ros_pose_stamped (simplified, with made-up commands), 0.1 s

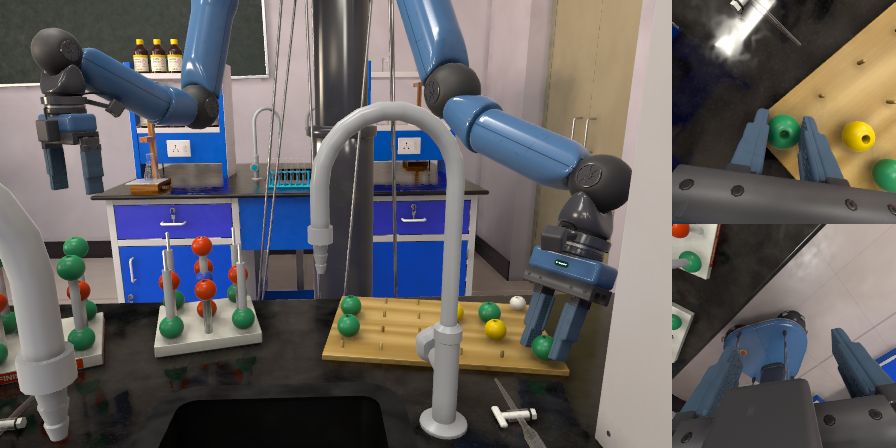R 487 -250 1002, 0 0 -100, -10 -99 0, 94. L 429 531 827, 31 -21 -93, -56 -83 0, 32. Base. Camera 1067 521 1135, -88 -40 -24, -41 91 -1
right_pose: {position: {x: 0.4873, y: -0.2504, z: 1.0021}, orientation: {x: -0.999, y: 0.051, z: 0.001, w: 0.001}}
right_gripper: {position: 0.0940}
left_pose: {position: {x: 0.4289, y: 0.5308, z: 0.8268}, orientation: {x: 0.939, y: -0.286, z: 0.183, w: 0.056}}
left_gripper: {position: 0.0321}
base: {forward: 0.0000, left: 0.0000, turn_left: 0.000}

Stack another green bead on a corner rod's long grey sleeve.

right_pose: {position: {x: 0.4874, y: -0.2504, z: 1.0021}, orientation: {x: -0.999, y: 0.051, z: 0.001, w: 0.001}}
left_pose: {position: {x: 0.4295, y: 0.5269, z: 0.8466}, orientation: {x: 0.939, y: -0.286, z: 0.184, w: 0.055}}
left_gripper: {position: 0.0263}
base: {forward: 0.0001, left: -0.0001, turn_left: 0.000}
